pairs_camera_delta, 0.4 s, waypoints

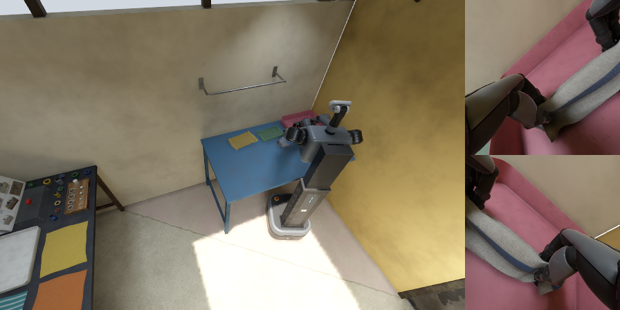R 862 -318 2226, -5 65 76, -41 -71 58, 12, tips 13 26 125, 24 53 126, 6 57 127, -13 57 122. L 690 -273 2179, -4 65 76, 29 74 -61, 10, tips 17 -30 125, 24 -55 126, 6 -57 127, -13 -56 123. Base. Camera 1469, 5 -66 -75

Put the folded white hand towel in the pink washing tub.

R: position x=+0 y=+1 z=+3 rotation rx=-0.1 ry=-0.1 rz=-0.1 grip=+83 thumb thumb_x=+4 thumb_y=-37 thumb_z=-3 index index_x=+5 index_y=+59 index_z=-5 middle middle_x=+0 middle_y=+54 middle_z=-6 ring ring_x=-4 ring_y=+44 ring_z=-1 | L: position x=-1 y=+2 z=+3 rotation rx=-0.2 ry=-0.2 rz=+0.1 grip=+86 thumb thumb_x=+0 thumb_y=+51 thumb_z=-6 index index_x=+6 index_y=-58 index_z=-6 middle middle_x=+0 middle_y=-55 middle_z=-7 ring ring_x=-4 ring_y=-44 ring_z=-2 | base forward=+0 left=+0 turn_left=+0.0
